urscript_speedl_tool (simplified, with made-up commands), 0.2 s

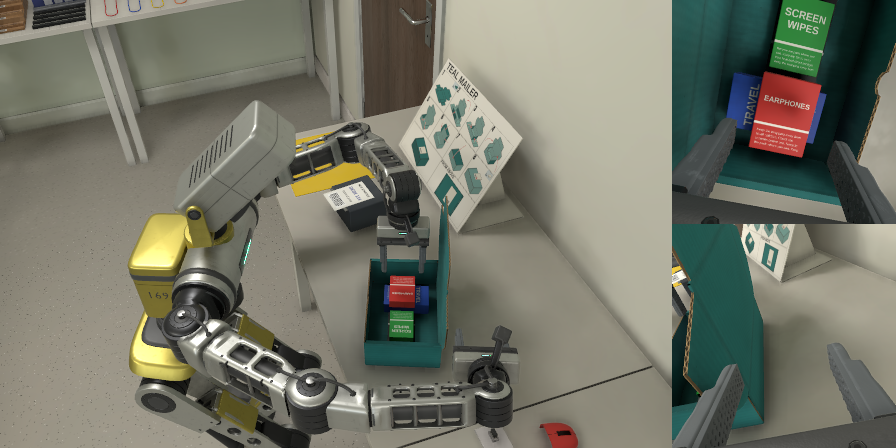R 212 1009 774, 8 37 92, 100 0 -9, 66. L 86 1068 1024, -1 99 -14, -100 0 9, 71. Base. Camera 1187, -4 67 74, 100 6 0

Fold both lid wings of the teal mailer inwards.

right: speedl(in_tool([0.000, 0.000, 0.000, 0.00, 0.00, 0.00]), a=5)
right: rq_move(103)
left: speedl(in_tool([-0.058, -0.005, -0.176, -0.02, 0.67, -0.01]), a=5)
left: rq_move(182)
set_base([0.000, 0.000, 0.00])
